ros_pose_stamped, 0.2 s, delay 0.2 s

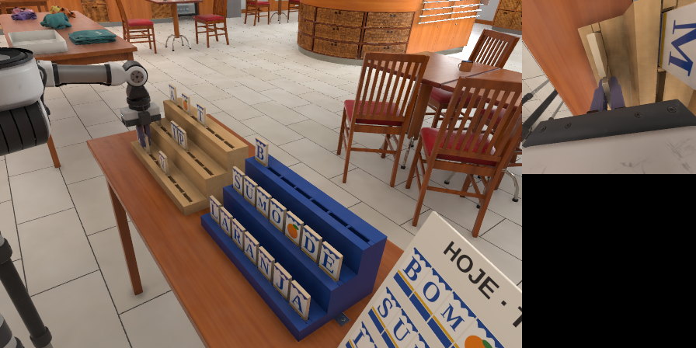R 563 360 61, 0 0 -100, 100 0 0, 7. Base. Camera 269 -709 592, 49 69 -52, 82 -57 2
pose: {position: {x: 0.5631, y: 0.3600, z: 0.0605}, orientation: {x: 0.708, y: 0.706, z: -0.001, w: 0.000}}
gripper: {position: 0.0073}
base: {forward: 0.0000, left: 0.0000, turn_left: 0.000}

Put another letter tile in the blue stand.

pose: {position: {x: 0.5633, y: 0.3596, z: 0.1223}, orientation: {x: 0.708, y: 0.706, z: -0.001, w: 0.000}}
gripper: {position: 0.0003}
